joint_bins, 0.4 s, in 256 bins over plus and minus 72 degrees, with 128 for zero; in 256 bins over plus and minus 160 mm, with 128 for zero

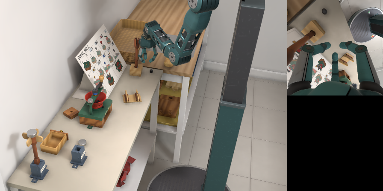R joints 46 14 91 -10 -66 -164, 380 -330 147, 0 1 -100, -49 87 0, 29, tips 0 -23 152, 20 11 152, -20 11 152. Torso joints 835. Base. Camera -31 1494 1229, 18 -79 -58, -97 -25 4

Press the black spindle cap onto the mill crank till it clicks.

141 146 89 131 150 124 51 128 128 128 128 128 128 128 128 128 128 128 128 128
